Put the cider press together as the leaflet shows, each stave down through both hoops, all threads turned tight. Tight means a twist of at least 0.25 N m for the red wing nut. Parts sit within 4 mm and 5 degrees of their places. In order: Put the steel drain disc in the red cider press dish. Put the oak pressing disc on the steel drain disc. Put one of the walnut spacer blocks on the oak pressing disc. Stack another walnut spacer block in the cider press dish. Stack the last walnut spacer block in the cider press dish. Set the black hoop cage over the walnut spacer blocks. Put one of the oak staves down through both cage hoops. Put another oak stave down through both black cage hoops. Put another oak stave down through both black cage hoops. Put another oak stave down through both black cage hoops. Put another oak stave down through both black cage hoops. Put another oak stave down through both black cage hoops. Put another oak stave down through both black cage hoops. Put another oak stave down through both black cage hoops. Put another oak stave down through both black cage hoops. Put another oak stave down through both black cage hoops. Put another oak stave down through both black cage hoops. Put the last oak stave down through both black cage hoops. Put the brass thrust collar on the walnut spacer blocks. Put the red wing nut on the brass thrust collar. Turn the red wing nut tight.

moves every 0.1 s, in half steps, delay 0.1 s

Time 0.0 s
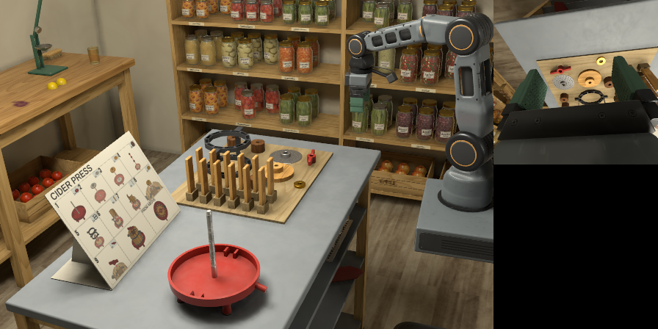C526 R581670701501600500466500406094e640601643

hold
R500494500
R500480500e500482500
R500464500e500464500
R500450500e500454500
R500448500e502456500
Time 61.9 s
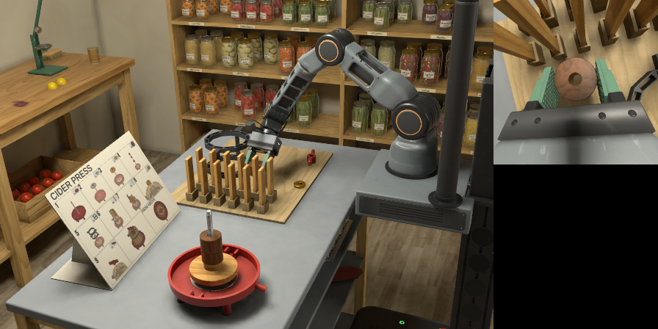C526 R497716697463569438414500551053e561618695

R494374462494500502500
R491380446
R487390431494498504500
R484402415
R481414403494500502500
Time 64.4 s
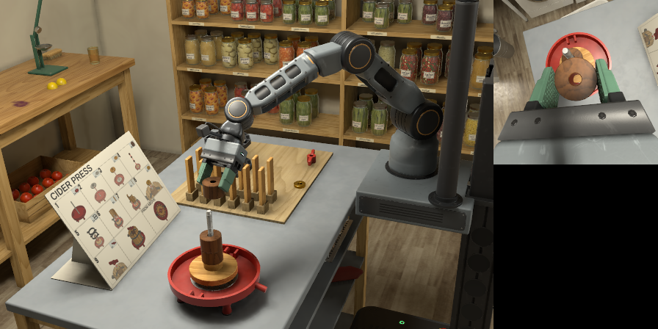C526 R469672577464569438414500550053e562608638

hold
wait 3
R498500492
R495500480
R492502460
R489502446
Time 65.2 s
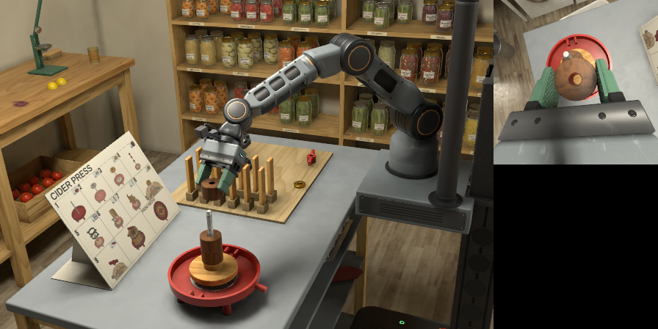C526 R469672575464569438414500550053e562609637

R489504444
R492508452
R495514472500502500500
R497522488
R498532496500500500500
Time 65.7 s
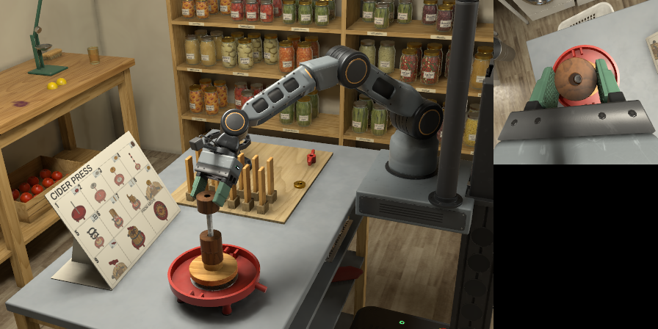C526 R466675564463570438414500551053e558615631

R500544500
R500554500
R500560502
R500556502
R500542502
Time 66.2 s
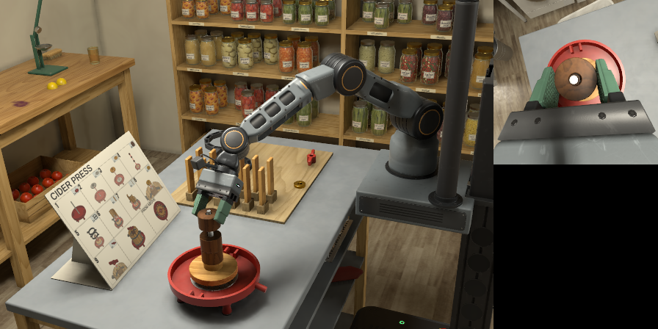C526 R466688563464570438414500551053e556619629

R500524500
R500512500
R500504500
hold
hold
R500502500500500500516
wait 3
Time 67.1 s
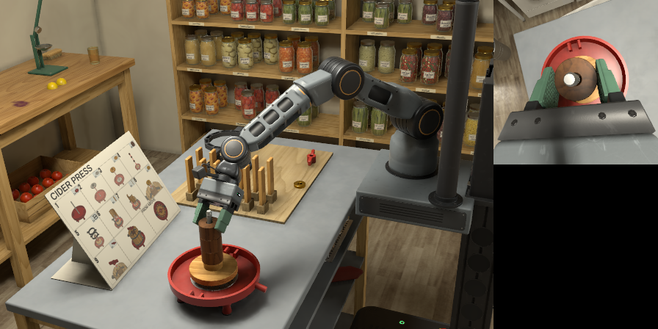C526 R466692563463570438414500551053e554622628

hold
hold
R502494504
R504486510
R513472519
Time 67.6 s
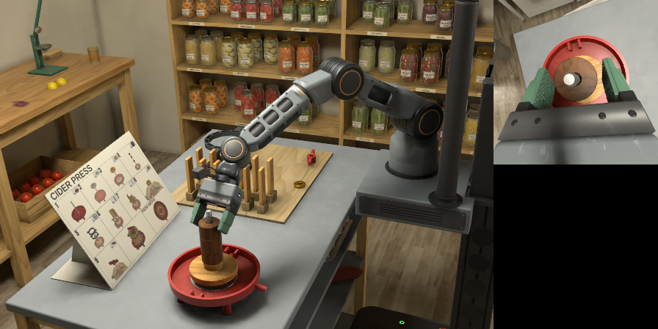C526 R466692564464570438414500551069e554622629

R522456531502498500500
R538444544506494496500
R561440557514488491500
R581446566525482489500
R600454573535474484500
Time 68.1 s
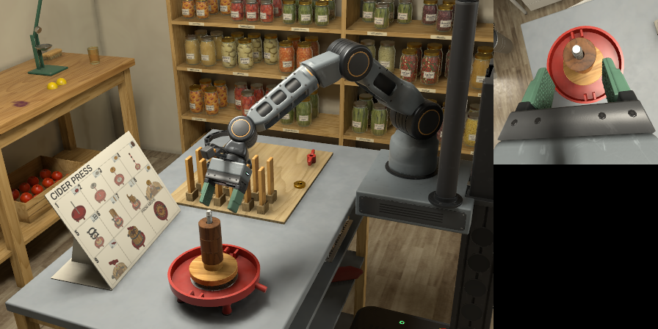C526 R474681573468573440412500547069e562609634

R610464573545468482500
R614472573551464482500
R618474572555462485500
R618474572555464487500
R616472571552468492500
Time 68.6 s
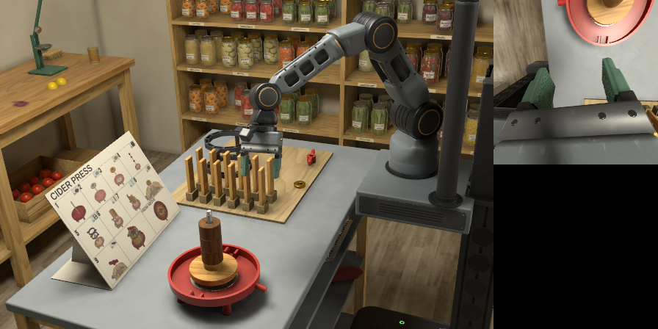C526 R502671591492594467402499521069e579595641

R607472565544474494500
R589474554534480496500
R562480537520488499500
R535488520510494500500
R514496507504496498500
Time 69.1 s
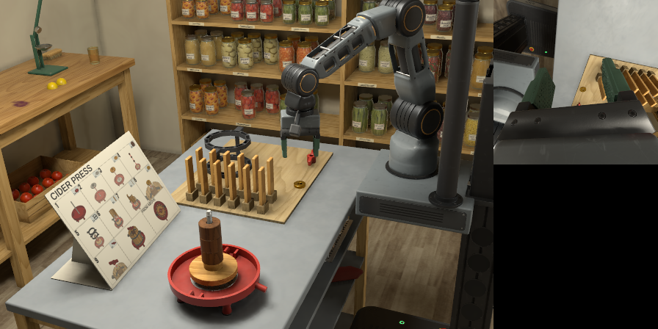C526 R527664605499600498400499500069e596587647

hold
hold
hold
B496500504
B486500516
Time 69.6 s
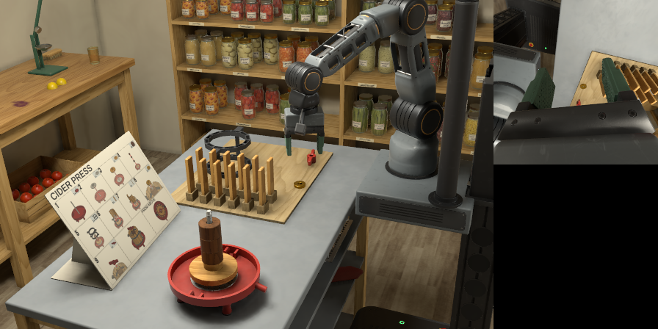C526 R528664606500600500400500498069e598587648

B471499532
R508498496 B456498547
B445498556
B441497560
B441497563
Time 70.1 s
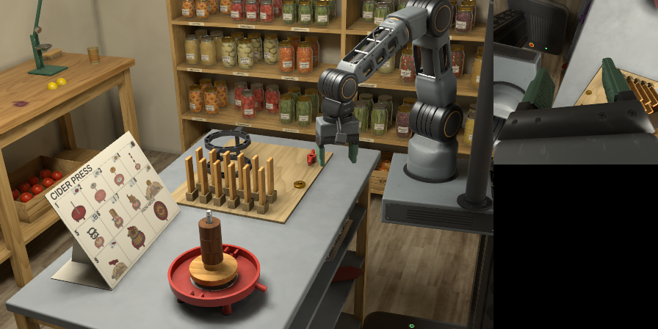C526 R551664587500600500401500485069e614587638

B445497560
B454498549
B468499535
B484500517
R494500502 B495500508
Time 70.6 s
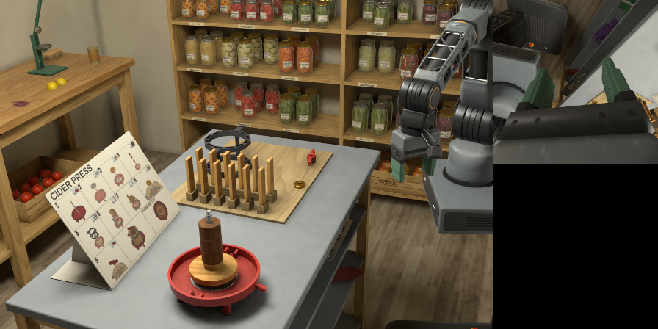C526 R590664565500600500406500466069e641587627

R494500502 B500500511
B501500523
B501500534
B500500544
B500500551
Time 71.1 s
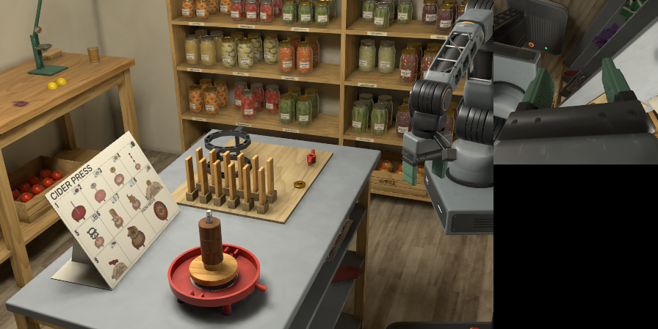C526 R595664561500600500408500461069e643587626

R502500500 B500500558
R502500498 B501500564
B500500572
B500500577
B500500581
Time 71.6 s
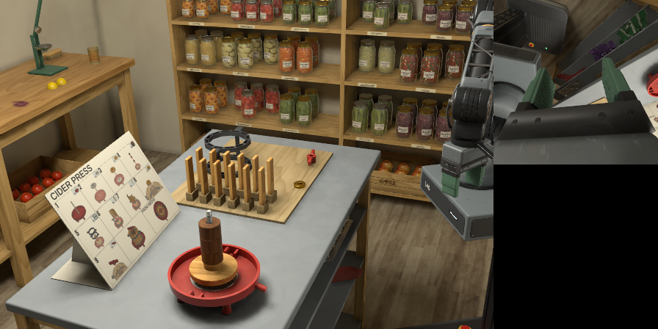C526 R613664547500600500418500442069e647587620

B501500582
B501500585
B500500585
B500500586
B500500583
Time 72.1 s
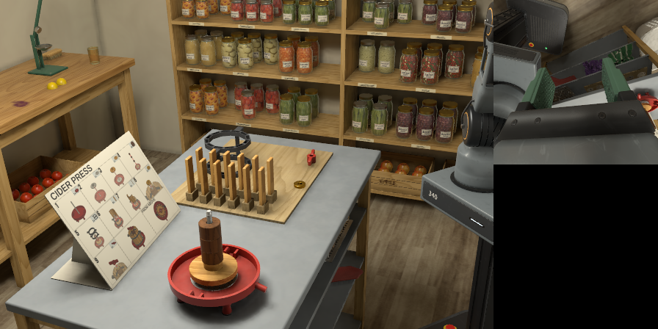C526 R644664534500600500439500421069e654587615

B500500580
B500500575
B501500570
B501500563
R498500500 B500500558
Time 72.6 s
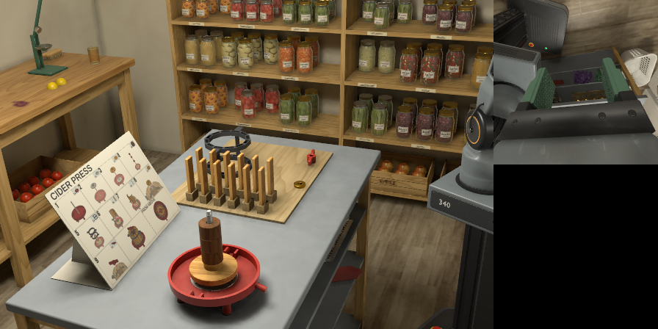C526 R674664531500600500463500407069e662587611

B500500549
B500500539
B500500530
R498500500 B500500520
R498500500 B500500510
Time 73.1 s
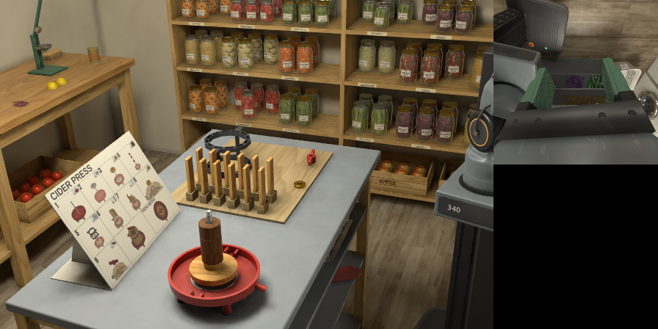C526 R692664534500600500479500402069e667587610

B505500503
B516500501
B530500502
B542500504
B553500506
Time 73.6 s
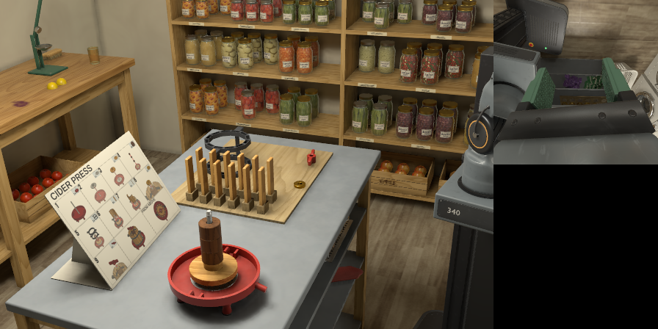C526 R691664529500600500481500402069e664587606

B560500507
B565501508
B564501508
B560501506
B554500504
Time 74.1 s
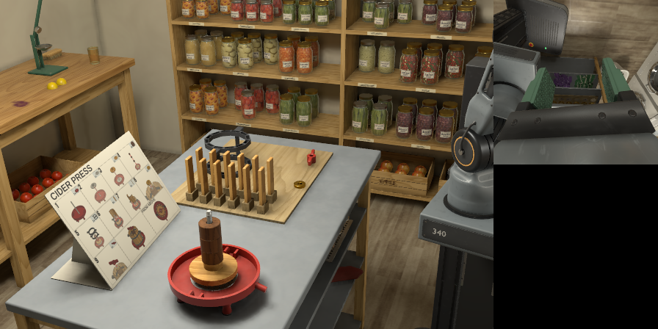C526 R675664505500600500484500401069e647587581

B545500503
B533500503
B518500502
B506500498
B501500490
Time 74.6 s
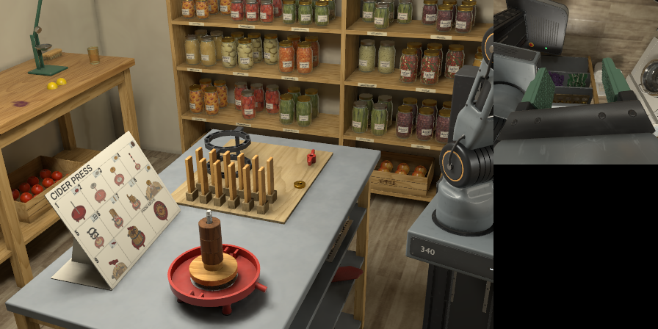C526 R665664488500600500485500401069e635587564

B501500480
R496500498 B502500470
B502500460
B503500452
B504500444
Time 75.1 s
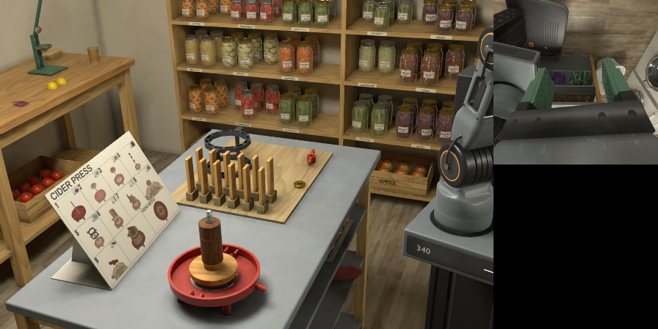C526 R656664486500600500477500403069e632587563

R498500498500502500500 B505500437
B505500432
B505500426
B506500421
B506500418
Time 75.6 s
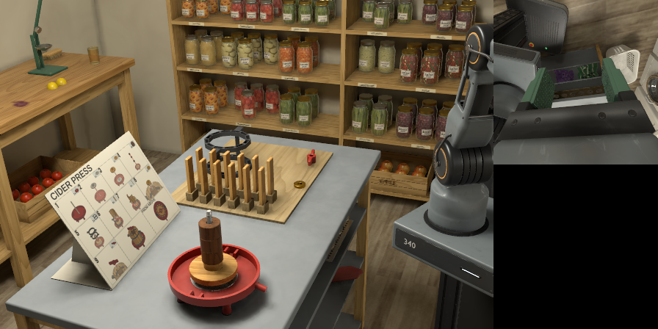C526 R629664483500600500455500411069e624587563

B507500414
B507499414
B507499414
B506499415
B506499419
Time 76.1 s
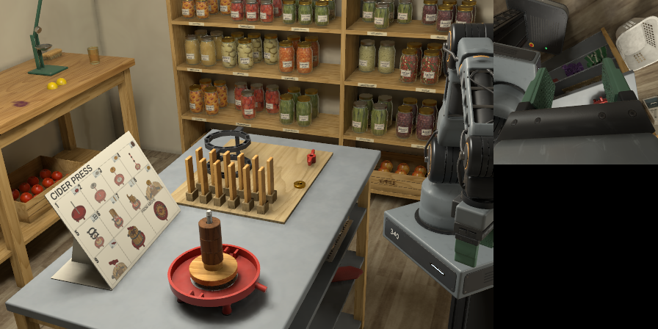C526 R593664487500600500430500428069e613587566

R500500502 B506499423
B506500428
B505500433
B504500439
B504500448
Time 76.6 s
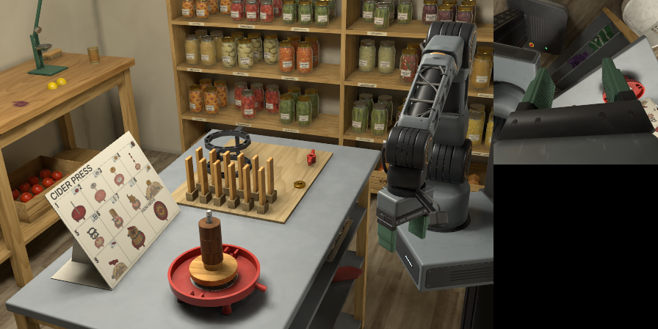C526 R564664501500600500414500450069e604587571

B504500456
R502500498 B503500464
B502500474
B501500484
R500500500500498500500 B501500493
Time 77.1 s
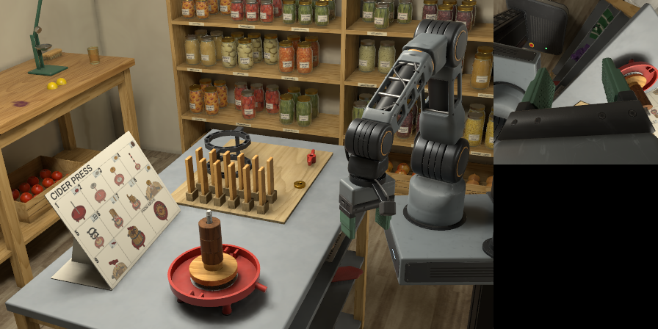C526 R550664511500600500407500463069e600587575

B505500489
B512500474
B521499455
B527498441
R496500502500502500500 B531498433
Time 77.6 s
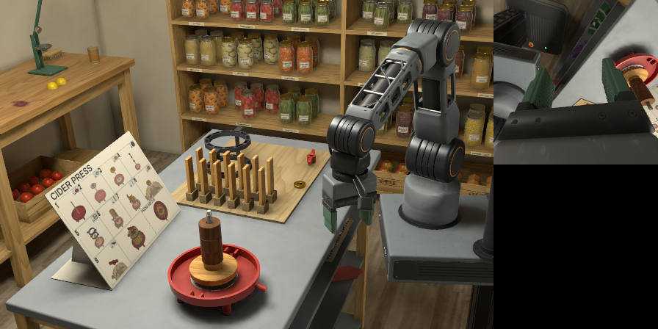C526 R540664518500600500405500470069e594587578

B532498432
B531498435
B527498443
B521499456
B513499476
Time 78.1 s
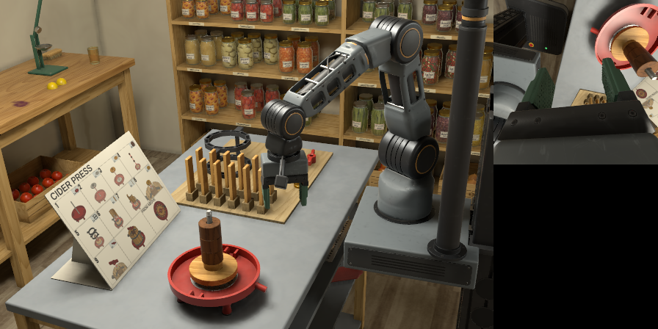C526 R510664544500600500400500494069e577587589

R506498498
R504498498500498500500
hold
R500500498
hold
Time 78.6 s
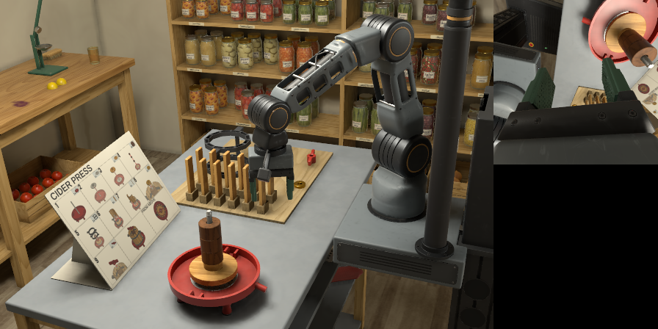C526 R505664549500600500400500497069e574587591

hold
hold
hold
R497502516
R496504538500498500500
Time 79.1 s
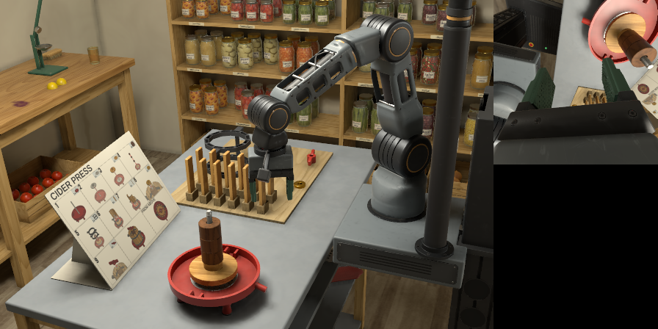C526 R505664549500600500400500497069e574587591

R491506572500492500500
R487506601500484500471
R484510619500474500500
R482510627500464500500
R482510627500458500500
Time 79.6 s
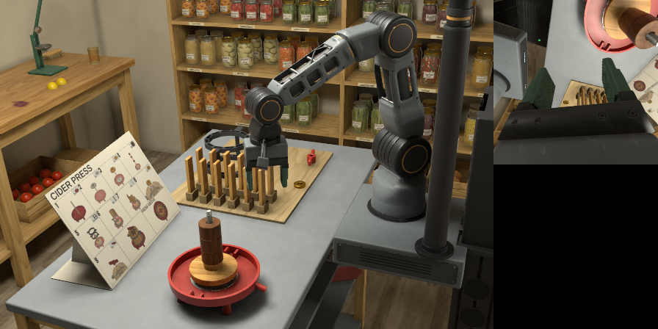C526 R502666569500600500401500486069e577586596

R482510629502454500500
R482510629502452502500
R482510629502448502500
R482512631502444500500
R482512631502444500500
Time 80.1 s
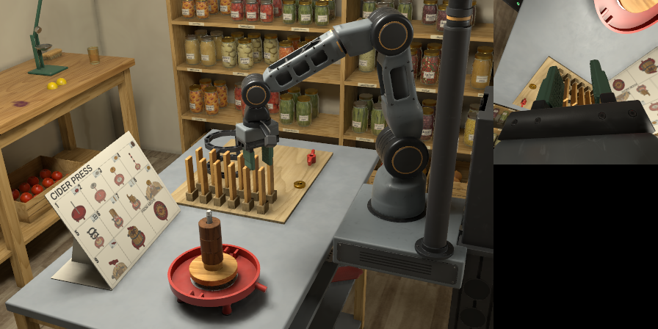C526 R498668602500600499415499448040e577586601

R482512631502442500500
R482512631502442500500
R482514629502440500500
R480516629502440500500
R480518631502438500500
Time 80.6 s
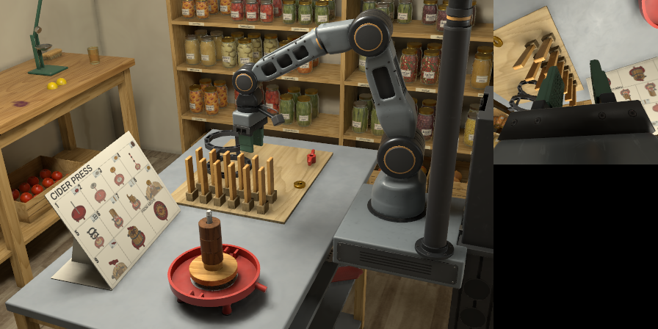C526 R494671635501600499451499413040e568588609

R480520629502440500500
R482522629502442502500
R482524629502444502500
R482528627502446502500
R480530625502446500500
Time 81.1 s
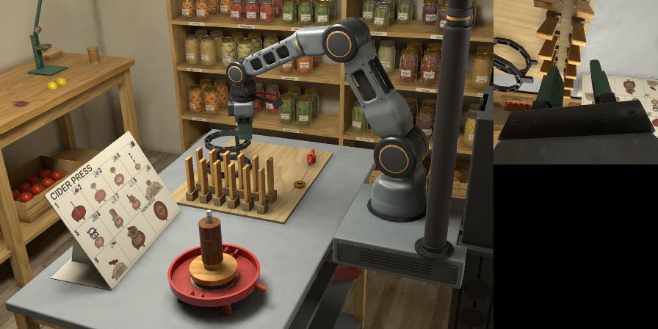C526 R490677669501600499503499400040e556596624

R480536627502448500500
R480540627502452502500
R482548623502456502500
R482554615502460502500
R483564603502468500500
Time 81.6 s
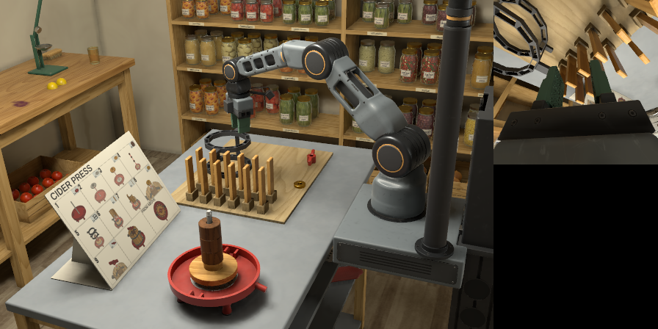C526 R486686701500600499545499411040e545615644

R484568587502478500500
R489562561502488500500
R494546534500494502500
R497522514
R498506504
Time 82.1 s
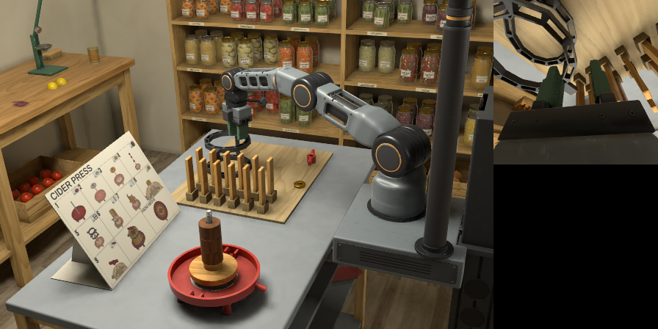C526 R483701720500600499560499420040e540642657

R498500500502500500500
hold
hold
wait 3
R498500498
hold
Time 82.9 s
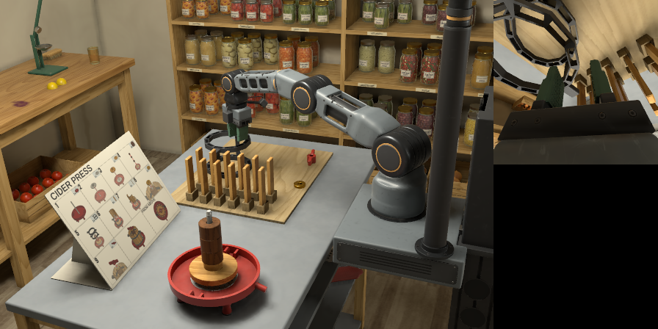C526 R483702720500600500561500420040e539643657

hold
hold
R502504504
R504510508
R505526512
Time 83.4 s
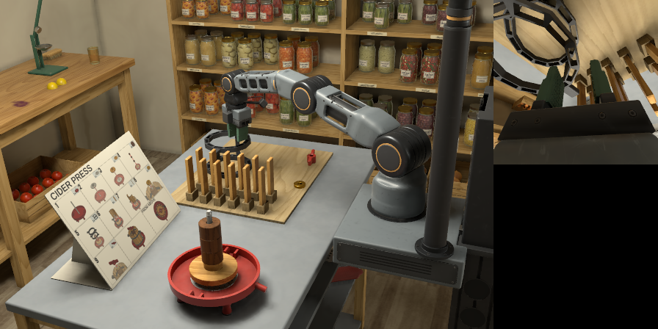C526 R483703721500600500561500420040e539643658

R505538512
R504546508
R502546504
R502534500
R500520500
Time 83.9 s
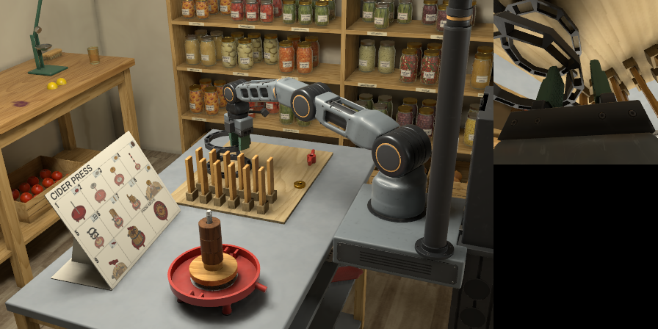C526 R484713723500600500561500420040e539649659

R500508500
hold
hold
R500498500500500500494
hold
hold
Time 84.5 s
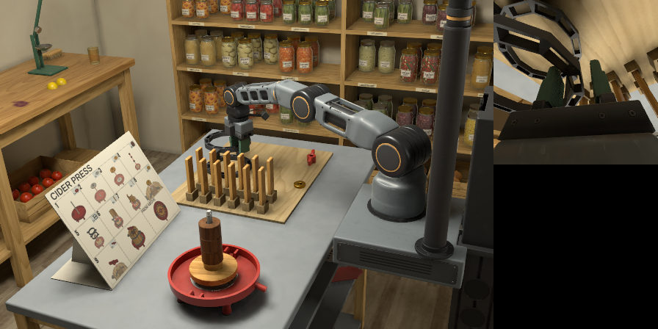C526 R484714722500600500561500420040e539650659

hold
hold
R500500500500500500494
hold
R500500500500500500494
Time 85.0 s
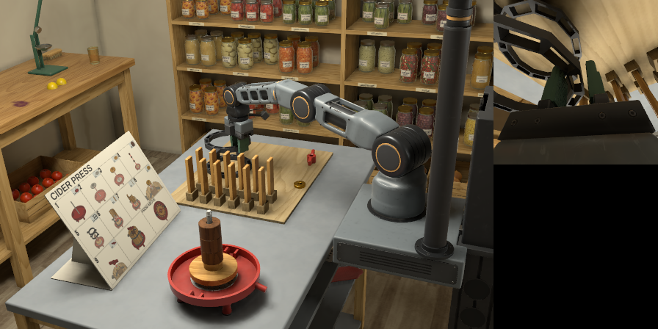C526 R484714723500600500561500420028e539650659

hold
R500500500500500500494
hold
R500500500500500500494
hold
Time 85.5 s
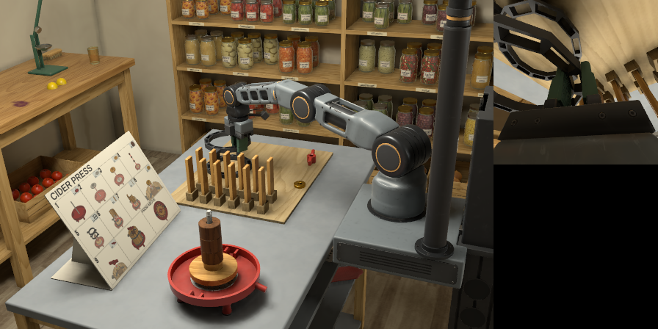C526 R484714723500600500561500420018e539650659

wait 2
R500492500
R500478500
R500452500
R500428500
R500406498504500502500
